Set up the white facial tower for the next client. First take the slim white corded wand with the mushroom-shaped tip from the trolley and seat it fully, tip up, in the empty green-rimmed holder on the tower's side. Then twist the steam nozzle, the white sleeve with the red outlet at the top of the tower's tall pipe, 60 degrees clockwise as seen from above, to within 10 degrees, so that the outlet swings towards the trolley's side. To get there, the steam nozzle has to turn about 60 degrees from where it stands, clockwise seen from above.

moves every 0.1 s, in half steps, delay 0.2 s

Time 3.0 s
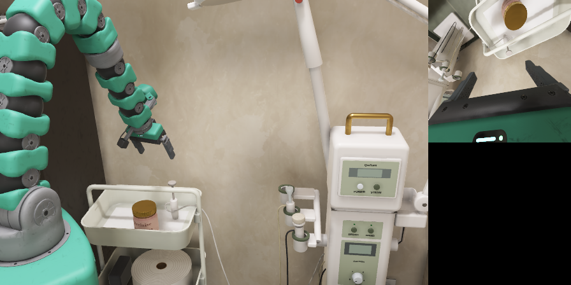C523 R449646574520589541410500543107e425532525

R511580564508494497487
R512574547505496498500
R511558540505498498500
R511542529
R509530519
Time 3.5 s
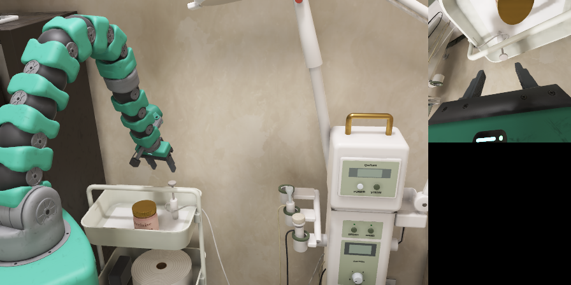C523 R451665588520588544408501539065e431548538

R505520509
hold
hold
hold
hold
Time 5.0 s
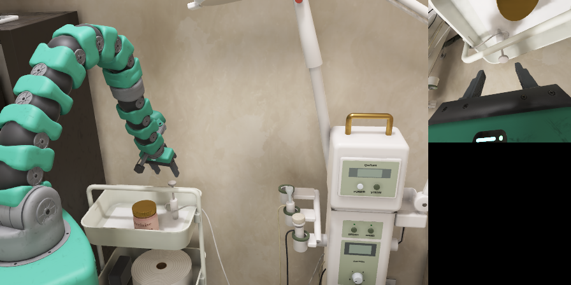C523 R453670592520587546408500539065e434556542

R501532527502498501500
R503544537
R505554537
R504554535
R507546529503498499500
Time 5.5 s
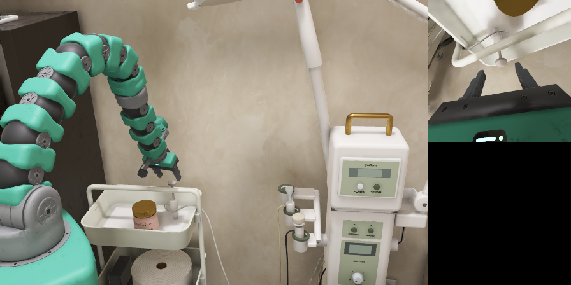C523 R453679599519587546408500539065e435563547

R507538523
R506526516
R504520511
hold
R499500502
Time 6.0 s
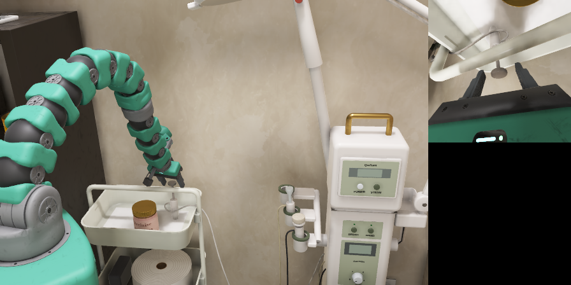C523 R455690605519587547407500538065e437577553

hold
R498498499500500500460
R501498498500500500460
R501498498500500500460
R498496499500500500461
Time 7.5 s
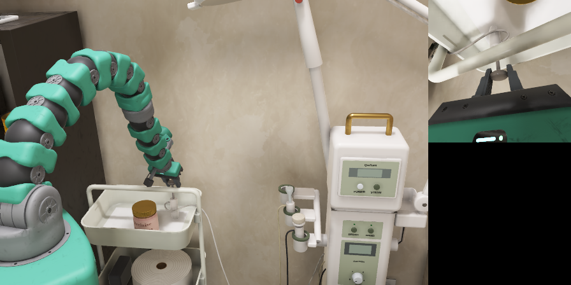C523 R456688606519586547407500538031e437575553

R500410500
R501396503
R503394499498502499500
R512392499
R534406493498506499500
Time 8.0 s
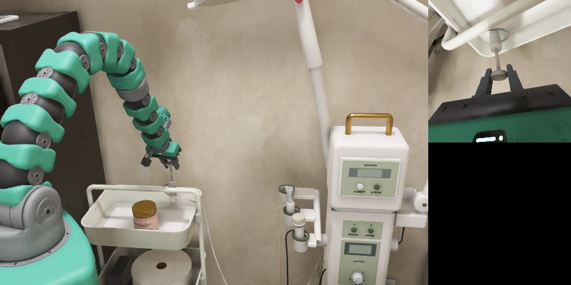C523 R456668606519586547407500538031e434559549

R560418494500508500500
R581446490500512500500
R597468489501514498500
R602488487500516500500
R605496485500516500500
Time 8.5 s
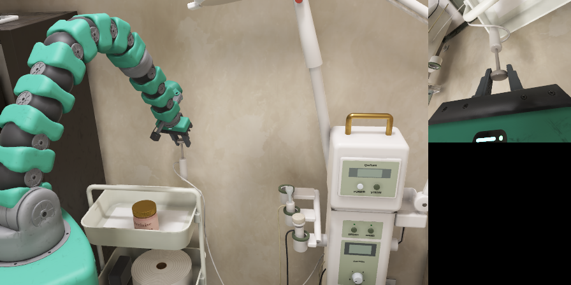C523 R470648604523586545411500545031e435543542

R606496488501516498500
R605496485501516498500
R603494485501516498500
R605496485501516498500
R603498485501518498500
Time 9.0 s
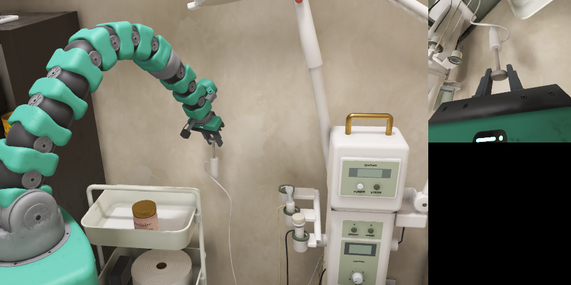C523 R502647600529587540419500559031e455548539

R604494487501518498500
R600494488501516498500
R596498486501516498500
R579494489502512496500
R559496491501508498500
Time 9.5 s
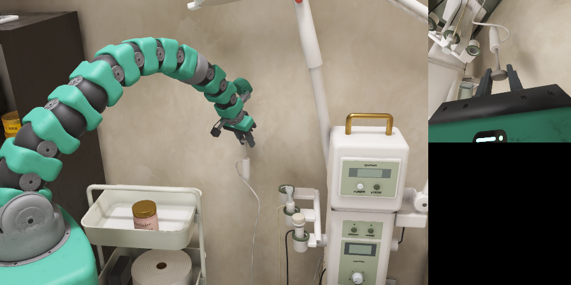C523 R530647596535587535429500571031e472557536

R540494494
R528494495
R514496498
hold
hold
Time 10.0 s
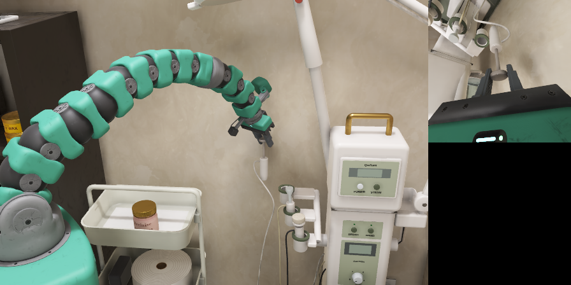C523 R541647595537587534432501573031e479561534

hold
hold
hold
R496496498
hold
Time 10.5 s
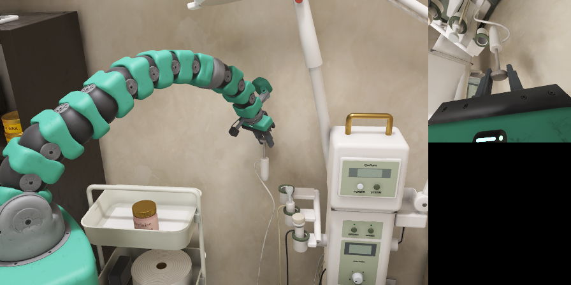C523 R540647595537587534432501573031e479561534

hold
R498496499
hold
hold
hold
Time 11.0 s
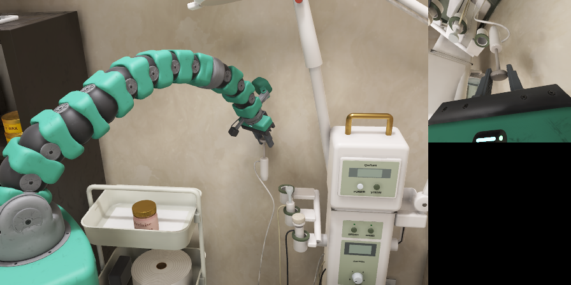C523 R540647595537587534432501573031e479561534

R510496498
R526498496
R546500494
R560498494
R566500494
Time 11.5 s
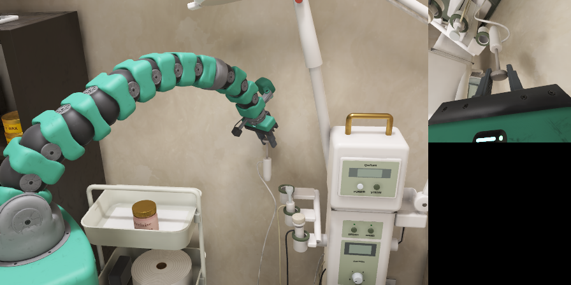C523 R544648594536587533432501573031e480563534

R563506495501498498500
R544520495e536560488
R524528495e522550490
R508530497e512532499
R503528499
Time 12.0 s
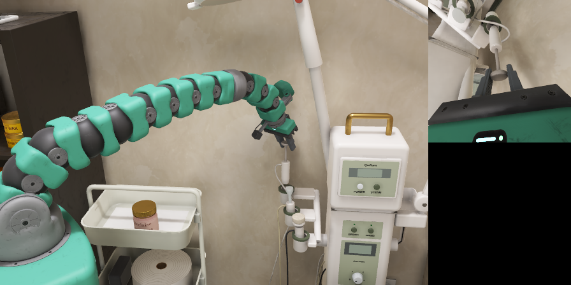C523 R559651593536587533431501573031e492577531

R499528497
R498530499
R498530499
R498532499
R498528499
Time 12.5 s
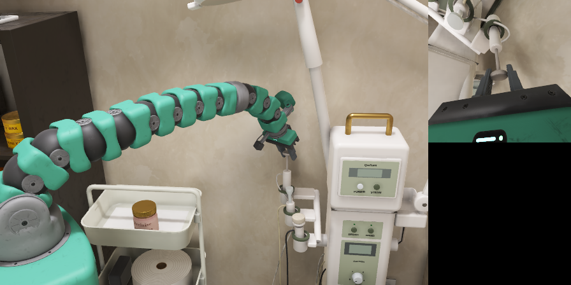C523 R560662593536587533431501573031e494586531

R498524499
R498518499
R498512499
R498504499
R498500499
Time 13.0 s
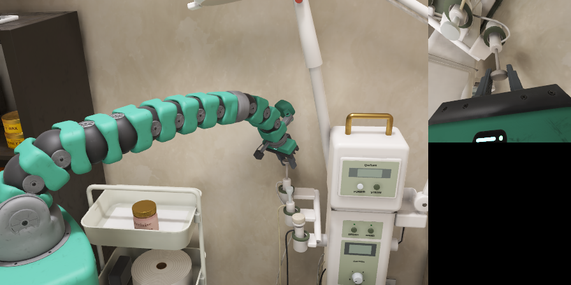C523 R560668593537587533431501573031e494591531

hold
hold
hold
hold
hold
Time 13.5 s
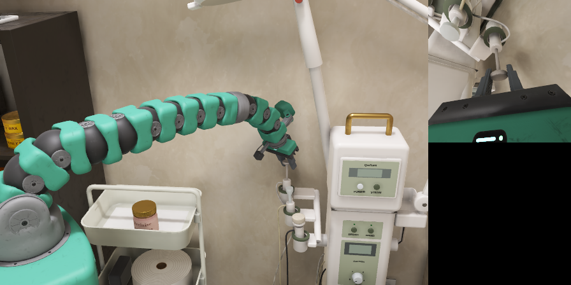C523 R560668593537587534431501573031e494591532

hold
hold
hold
hold
hold
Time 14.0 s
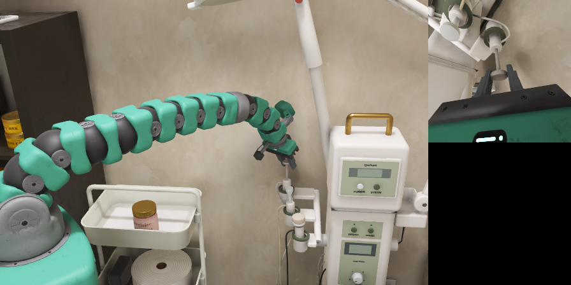C523 R560668593537587534431501573031e494591532

hold
hold
hold
R498500499500500500538
hold
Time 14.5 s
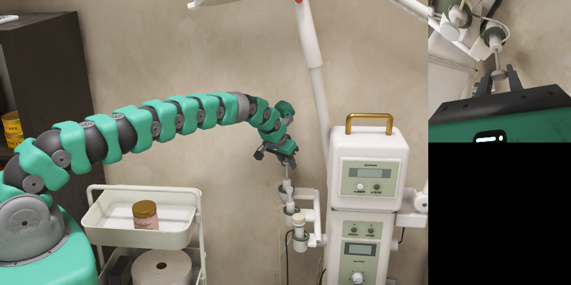C523 R560668593537587534431501573031e494591532

hold
hold
hold
R496490498
R492480494
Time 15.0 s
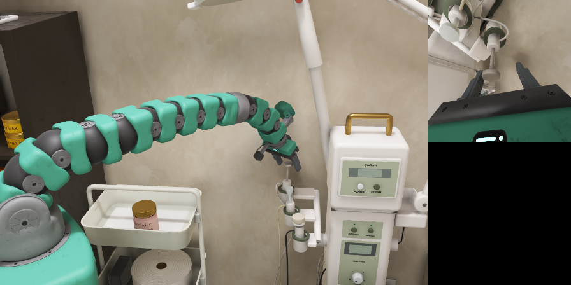C523 R560669593537587534431501573069e494591532

R482462486
R472446474503502499500
R468432468504504495500
R465434465506506492500
R466436467507506490500
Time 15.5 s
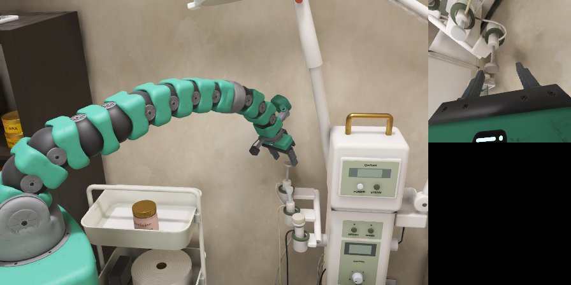C523 R556661589538586535432501573069e491580530

R473428466509506484500
R481420463513506480500
R493416466516504474500
R502420470517504472500
R511428474517502471500
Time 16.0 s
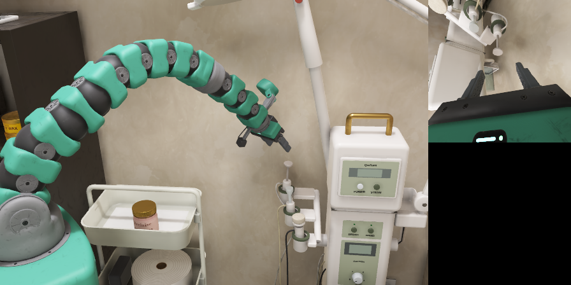C523 R549639579555573542436503577069e476552523

R517426477518500469500
R517432477518500469500e491484472
R520432476518500469503e496488470
R520428476518498469500e499490467
R519430478517496471503e507494466
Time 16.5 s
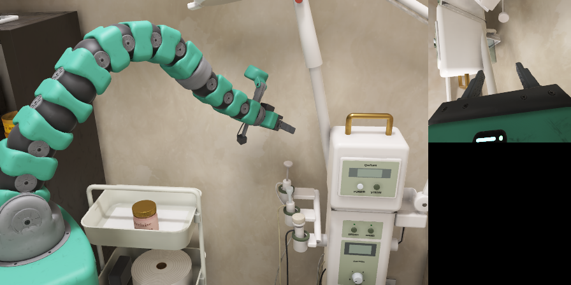C523 R553621573572547552438507578072e472545515

R519430478517494471500
R519426478517492471504
R517426477517488471500
R517424477519486471503
R516420479519486471500
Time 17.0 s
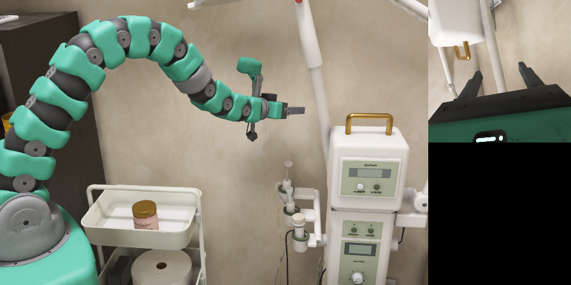C523 R557604567577520561436512576079e474544507

R514418484519484473503
R513416490518480475500
R515416496517478477500
R510426502513478482500
R506444507509482489500
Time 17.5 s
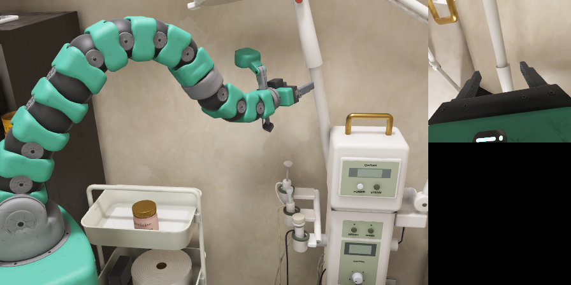C523 R561581563566489574427516567085e482543493

R507462510505490494500
R509472510
R506482507
hold
hold
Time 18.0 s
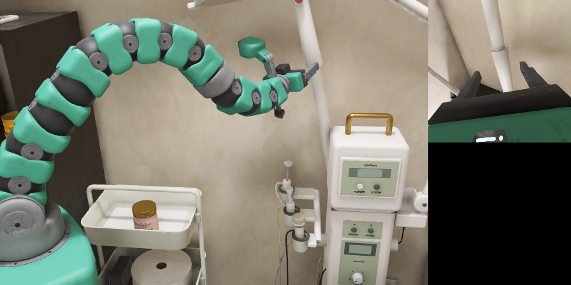C523 R563572565559483579423518561085e484542491

hold
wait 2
R505496509
R511492520
R522490538501500503500
R529488552
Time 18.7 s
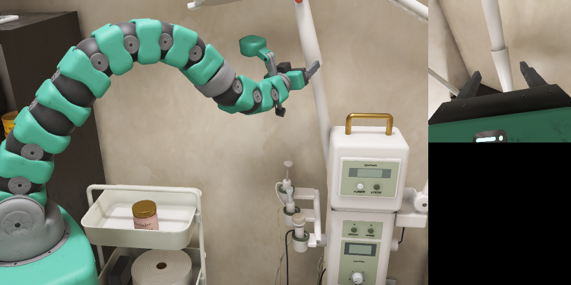C523 R564572567559483579423518561085e485543492

R535484559
R536484556
R533482550
R528488541
R520488529
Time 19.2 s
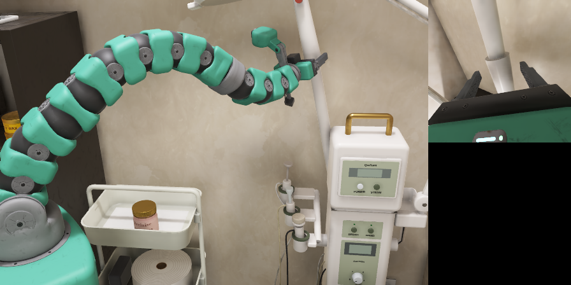C523 R573569581559484579422517561085e489547500

R513488519
R507496510
R502494501
hold
R499494497500500500460
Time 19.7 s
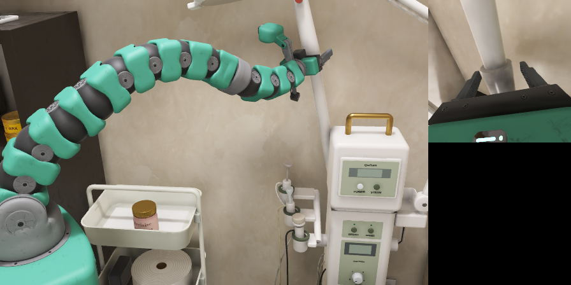C523 R577568587559483579423517561085e493552505

R498496499500500500460
R498494499500500500460
R498494499500500500460
R499494497500502500490
R501494498503504499490
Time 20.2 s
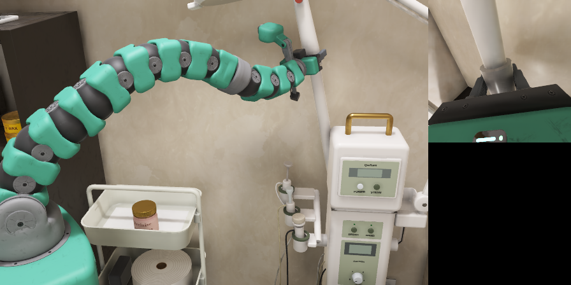C523 R577568587559484579423517561047e492552505

R501494498503508499490
R502494496504516500500
R504492495506524501500
R504492495506528501500
R504492495508532501500
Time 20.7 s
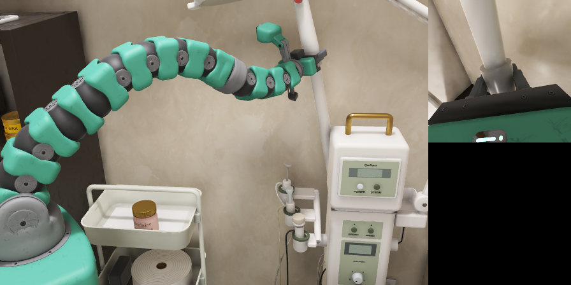C523 R578568587568481571430515570047e489551509

R504492495508534501500
R502492495508534501500
R502492495508532501500
R502492495510532502500
R501490494510534502500
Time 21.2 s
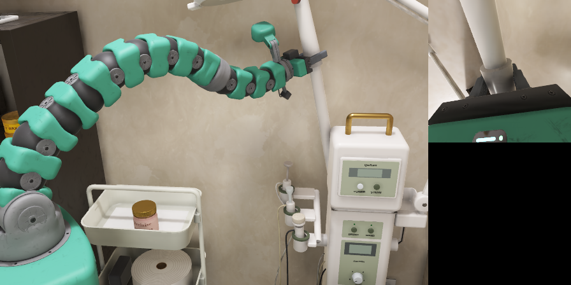C523 R579568585584478549452509587047e482552519

R501490492510534502500
R500490491511534500500
R500490491511534500500
R498490490509534500500
R498488490509532500500
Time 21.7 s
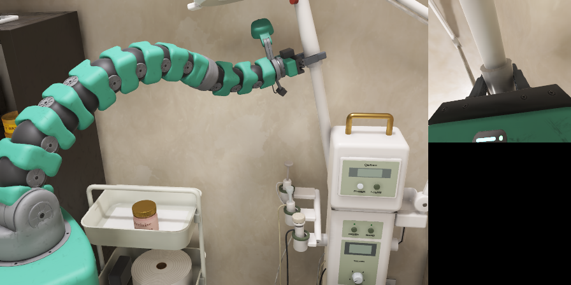C523 R581568583596477518482502598047e475558533

R496488489510530498500
R495488491508528497500
R496488494505520498500
R495488496503510497500
hold
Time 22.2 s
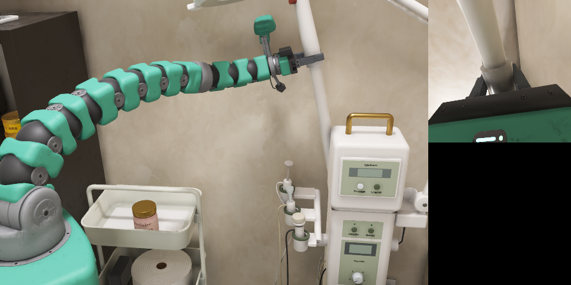C523 R581568580597478489510494599047e469572549

R496488498501502498500
hold
hold
R496488498499500497538
hold
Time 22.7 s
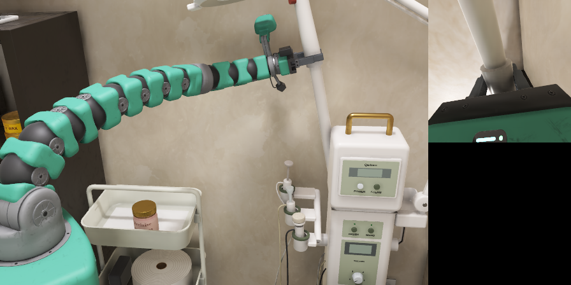C523 R581568580597478486513494599047e470576551

hold
hold
R498502499
R487500499
R477502503
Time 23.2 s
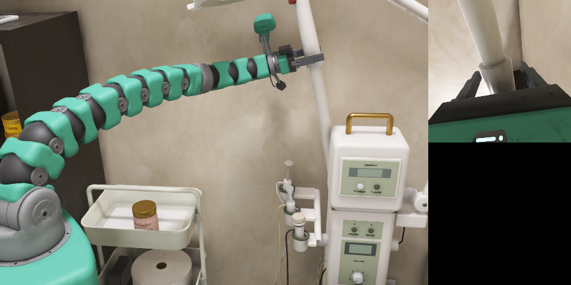C523 R580567580596477486513494599085e470576551

R458508505
R442516507
R433518507500496504500
R436522506500490509500
R441528504501482512500
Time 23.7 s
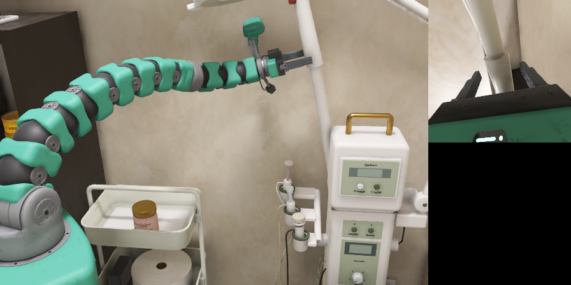C523 R570570582596476487512494599085e464570551

R446530502501476513500
R456528500500476515500
R462526501500478515500
R474518499501484512500
R484514497500490509500
